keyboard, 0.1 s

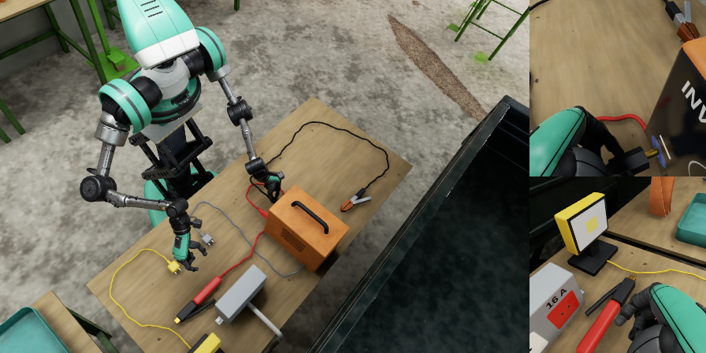R -108 1284 420, 58 80 -13, -45 19 -87, 27, tips 14 17 125, 15 76 125, 7 44 74, -10 40 66, -22 39 59. L 173 1361 728, 12 85 -52, -57 -36 -74, 8, tips 16 -31 124, 15 -63 125, 7 -45 63, -10 -43 56, -22 -42 51. Base. Camera 2281, 8 85 52, 100 -10 0

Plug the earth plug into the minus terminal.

L> d2 s1 x8 thumb -1 1 -1
